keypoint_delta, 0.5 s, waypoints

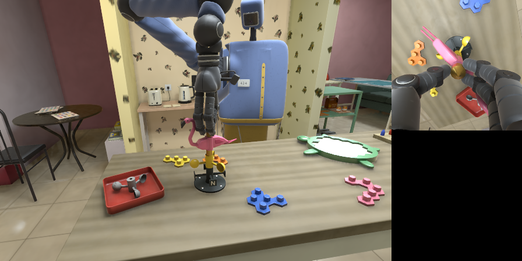R 34 202 586, 0 100 0, -35 0 -94, 19, tips 0 -22 177, 15 20 178, -15 20 178. Camera 403, -1 34 94, 100 4 0

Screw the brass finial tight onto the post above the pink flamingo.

R499500500489501514513501488t500495500i500506500m500506500
